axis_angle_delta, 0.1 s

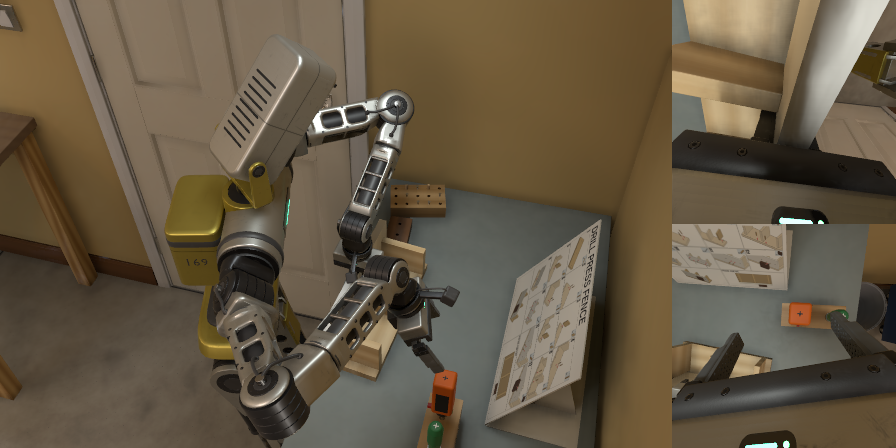R 398 -250 319, 42 0 -91, 0 -100 0, 110. L 250 91 65, 3 6 -100, -93 37 0, 18. Base. Camera 302 -1019 1445, -6 69 -73, 100 4 -5

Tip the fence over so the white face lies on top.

right position: 0.0 0.0 0.0
left position: 0.0 0.0 -0.6; rotation: -0.94 0.34 0.01 0.2; gripper: 0.0
base: 0.0 0.0 0.0
